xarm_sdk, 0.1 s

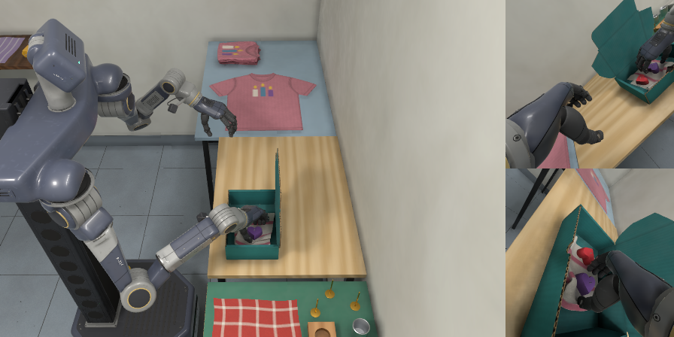R 512 -26 32, 28 -2 -96, 30 95 7, 56, tips 15 11 124, 21 82 125, 4 82 125, -12 83 122, -28 84 110. L 400 263 208, 22 -6 -97, -94 25 -23, 67, tips 15 -6 125, 21 -87 125, 4 -88 125, -13 -88 122, -27 -90 109. Base. Camera 523 -896 1178, -1 71 -70, 100 0 -1
right.set_servo_cartesian([511.6, -26.1, 32.2, 175.9, 16.1, 161.1])
right.set_gripper_position(496)
right.move_thumb(14.9, 11.3, 124.4)
right.move_index(20.7, 82.2, 125.5)
right.move_middle(4.0, 82.4, 125.2)
right.move_ring(-12.3, 82.7, 121.8)
right.move_little(-28.0, 84.5, 109.7)
left.set_servo_cartesian([400.4, 262.6, 208.4, -167.0, -0.1, -104.9])
left.set_gripper_position(590)
left.move_thumb(15.0, -5.8, 124.6)
left.move_index(21.3, -87.3, 125.2)
left.move_middle(3.7, -87.7, 125.0)
left.move_ring(-12.6, -87.9, 121.6)
left.move_little(-27.4, -90.2, 108.9)
base.move(0.0, 0.0, 0.0)

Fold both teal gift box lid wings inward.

right.set_servo_cartesian([511.5, -25.8, 51.6, 175.9, 16.0, 161.1])
right.move_thumb(15.0, 11.3, 124.4)
right.move_index(20.6, 82.1, 125.5)
right.move_middle(4.0, 83.0, 125.2)
right.move_ring(-12.0, 83.1, 121.6)
right.move_little(-27.9, 84.7, 109.6)
left.set_servo_cartesian([400.4, 262.5, 208.5, -167.0, -0.1, -104.9])
left.set_gripper_position(594)
left.move_thumb(15.1, -5.9, 124.6)
left.move_index(21.3, -87.4, 125.2)
left.move_little(-27.2, -89.4, 109.7)
base.move(0.1, 0.2, 0.0)
